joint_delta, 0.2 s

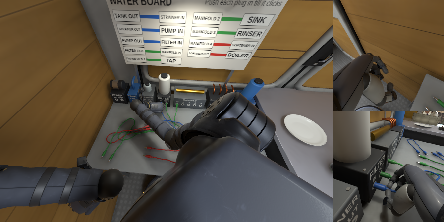R joints 19 1 4 72 -53 -107 140, 466 -417 37, 18 -49 -86, -81 -57 16, 0, tips 17 37 107, 19 54 109, 6 45 62, -10 43 56, -22 42 51. L joints 93 3 -133 131 70 -102 -125, 340 140 162, 50 0 -87, 0 -100 0, 14, tips 18 -26 106, 17 -67 107, 6 -44 75, -10 -40 66, -21 -39 60. Torso joints 801. Base. Head -49 54. Camera 98 -55 702, 38 -44 -81, -76 -65 0

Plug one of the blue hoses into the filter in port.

R499499499502500499499500t501511493i502490492m500500502r500499502l501500500 Lt500500500i500500500m500500500r500500500l500500500 B500500500
